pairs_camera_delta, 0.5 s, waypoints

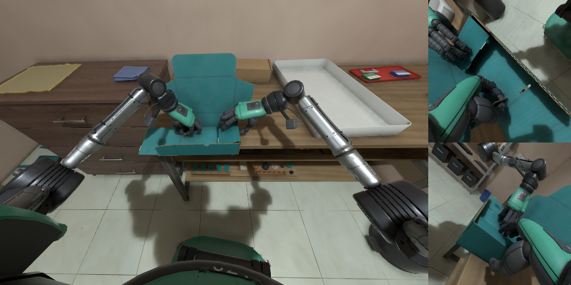R 81 -47 542, -26 52 82, -97 -16 -20, 61, tips 15 20 124, 21 95 126, 4 96 125, -12 101 122, -28 93 108. L -130 -44 572, -32 40 86, -95 -20 -25, 22, tips 17 -47 121, 22 -63 123, 5 -104 122, -13 -108 121, -25 -86 109. Base. Head 9 43. Camera 1266, -3 -63 -78

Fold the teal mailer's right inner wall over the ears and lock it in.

R: position x=-7 y=+4 z=+18 rotation rx=+2.2 ry=+8.8 rz=-6.4 grip=-8 thumb thumb_x=+0 thumb_y=+3 thumb_z=+0 index index_x=+0 index_y=-7 index_z=+0 middle middle_x=+0 middle_y=-4 middle_z=+0 ring ring_x=+0 ring_y=+0 ring_z=+0 little little_x=+0 little_y=-2 little_z=+0 | L: position x=-5 y=+9 z=+11 rotation rx=-1.4 ry=-2.6 rz=+1.8 grip=-15 thumb thumb_x=+1 thumb_y=-9 thumb_z=-5 index index_x=+0 index_y=+5 index_z=-1 middle middle_x=+1 middle_y=-7 middle_z=+2 ring ring_x=+0 ring_y=+1 ring_z=+0 little little_x=+0 little_y=+0 little_z=+0 | base forward=+0 left=+0 turn_left=+0.0
